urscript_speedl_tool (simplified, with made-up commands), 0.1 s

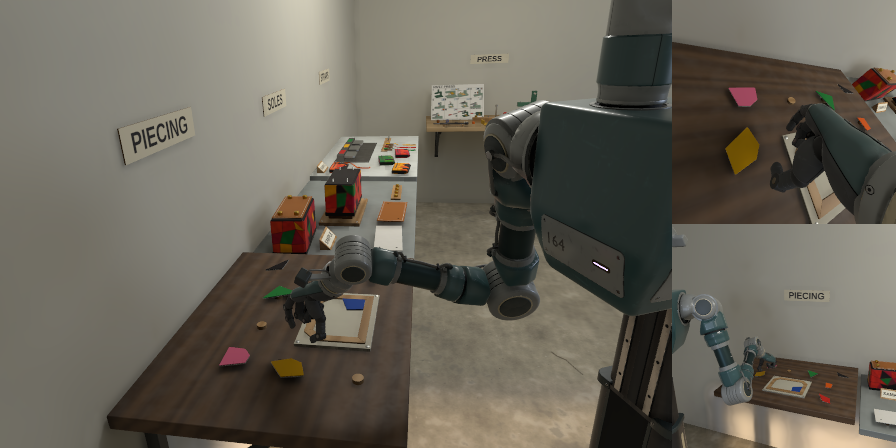R -94 568 827, -15 98 -14, -66 0 75, 37, tips 15 11 113, 15 83 114, 7 43 74, -10 40 66, -22 39 60. Base. Camera 1446, -2 36 93, 100 4 0

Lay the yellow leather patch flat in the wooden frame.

speedl(in_tool([0.103, -0.057, 0.041, -0.22, 0.06, 1.16]), a=5)
rq_move(157)
set_thumb([0.000, 0.000, 0.000])
set_index([0.000, 0.000, 0.000])
set_middle([0.000, 0.000, 0.000])
set_ring([0.000, 0.000, 0.000])
set_little([0.000, 0.000, 0.000])
set_base([0.000, 0.000, 0.00])
